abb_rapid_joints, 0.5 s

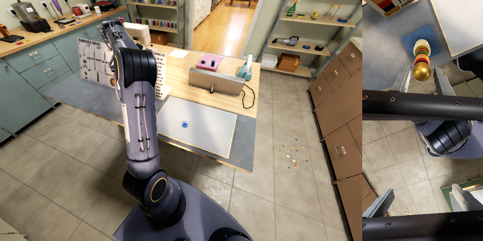R joints -32 -30 -3 104 -21 115 22, 179 -279 350, 0 0 -100, 0 100 0, 110. L joints 5 29 -67 59 18 90 100, 367 591 245, -1 -1 -100, -31 -95 1, 42. Torso joints 505. Camera 33 44 653, 51 36 -78, 57 -82 0
T_ROB_R: MoveAbsJ [-32.5,-30.0,-3.0,103.6,-20.9,115.3,22.5], vmax, fine, tool0;
T_ROB_R: g_MoveTo 110.0;
T_ROB_L: MoveAbsJ [5.0,28.7,-67.3,58.6,17.9,90.3,99.6], vmax, fine, tool0;
T_ROB_L: g_MoveTo 41.9;
Set_torso [505.4];

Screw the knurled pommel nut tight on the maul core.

T_ROB_L: MoveAbsJ [5.1,28.7,-67.2,58.5,17.8,90.3,99.1], vmax, fine, tool0;
T_ROB_L: g_MoveTo 0.0;
